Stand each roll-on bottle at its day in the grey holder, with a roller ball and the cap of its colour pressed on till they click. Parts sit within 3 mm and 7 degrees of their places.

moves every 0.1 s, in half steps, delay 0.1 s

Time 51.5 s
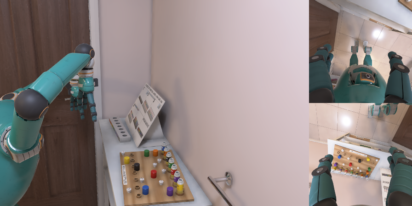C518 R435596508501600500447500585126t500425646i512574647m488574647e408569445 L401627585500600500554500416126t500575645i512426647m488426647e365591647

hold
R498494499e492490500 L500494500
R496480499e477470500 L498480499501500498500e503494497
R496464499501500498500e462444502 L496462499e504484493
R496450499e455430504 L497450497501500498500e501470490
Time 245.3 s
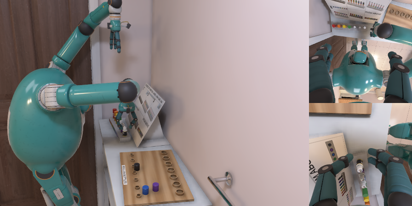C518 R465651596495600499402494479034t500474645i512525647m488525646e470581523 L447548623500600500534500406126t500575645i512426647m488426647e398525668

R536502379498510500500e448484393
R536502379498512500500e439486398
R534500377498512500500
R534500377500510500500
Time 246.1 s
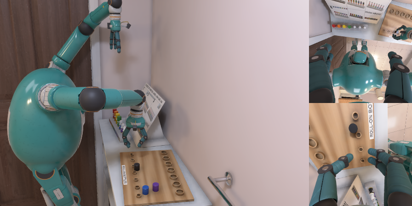C518 R480651542494600500400494496034t500474645i512525647m488525646e444576482 L447548623500600500534500406126t500575645i512426647m488426647e398525668

R536502379500510500500
R536502377498508500500
R536504377498508500500
R536512379500508500500
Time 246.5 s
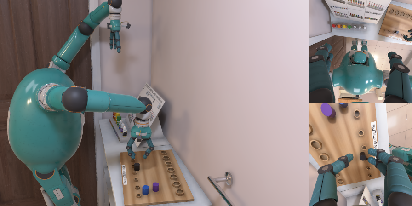C518 R488651512494600501400494503034t500474645i512525647m488525646e431573474 L447548623500600500534500406126t500575645i512426647m488426647e398525668

R533522387500508500500
R527536408498506500500
R520546434498506500500
R510542463
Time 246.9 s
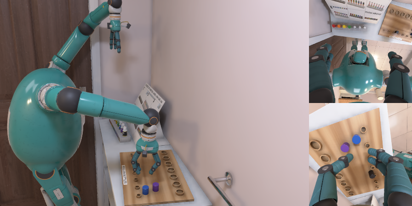C518 R494657490493600501401493509034t500474645i512525647m488525646e431575473 L447548623500600500534500406126t500575645i512426647m488426647e398525668

R504530484
R502516498
hold
hold
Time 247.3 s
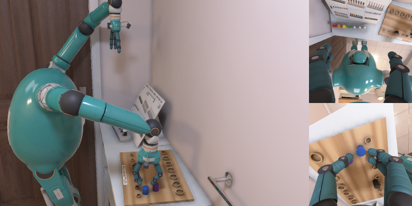C518 R495662486493600501401493510034t500474645i512525647m488525646e432577473 L447548623500600500534500406126t500575645i512426647m488426647e398525668

hold
R498510500
R498522502
R498530504
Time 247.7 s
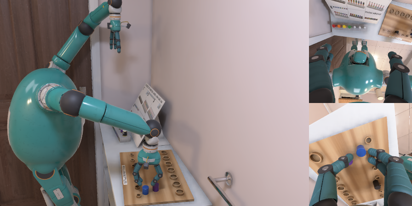C518 R495664487493600500401493510034t500474645i512525647m488525646e432577473 L447548623500600500534500406126t500575645i512426647m488426647e398525668

R500532502t500503500i500497500m500497500e510502503
R500526500t500506499i500495499m500496499
R502516500t500502500i500498500m500498500
R500508500t500506498i500495499m500495499
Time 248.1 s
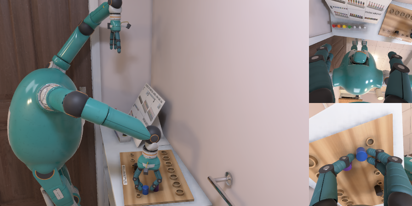C518 R495670487493600500401493510027t500478645i512522646m488522646e434578474 L447548623500600500534500406126t500575645i512426647m488426647e398525668

Rt500499500i500501500m500500501
Ri500501500
Rt500502501i500496500m500496500
Ri500496500m500495500
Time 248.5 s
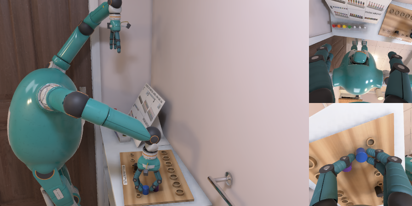C518 R495670487494600500401494510025t500479645i512521646m488521647e434578474 L447548623500600500534500406126t500575645i512426647m488426647e398525668

Rt500504500i500496500m500495500
Rt500499500i500501500m500495500
R500502500t500504499i500497499m500497499
Rt500513496i500490497m500491497
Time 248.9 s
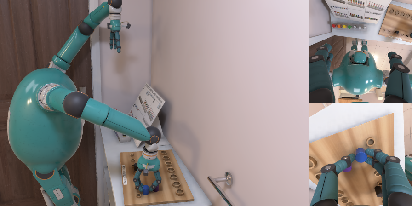C518 R495670487494600500401494510021t500480646i512519646m488516647e434578474 L447548623500600500534500406126t500575645i512426647m488426647e398525668

Rt500518493i500487496m500489495
Rm500488495
Rt500516493i500487496
R498488500
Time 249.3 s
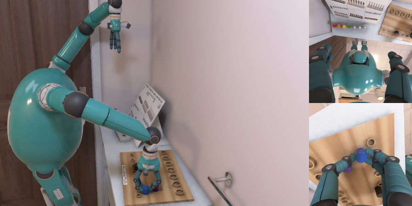C518 R495670487494600500401494510017t500483645i512517646m488516646e434578474 L447548623500600500534500406126t500575645i512426647m488426647e398525668

R500468500
R499440510500498498500
R493410529500496498500
R483406556500494500500
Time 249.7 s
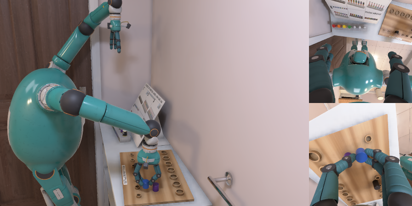C518 R494658490495600500401495509017t500483645i512517646m488516646e430575473 L447548623500600500534500406126t500575645i512426647m488426647e398525668

R474428590500492502500t500517493i500486495m500487495
R469460613500492502500t500519491i500484494m500485494
R466482623500492500500t500521490i500483493m500483493
R463496627500490502500t500522490i500482493
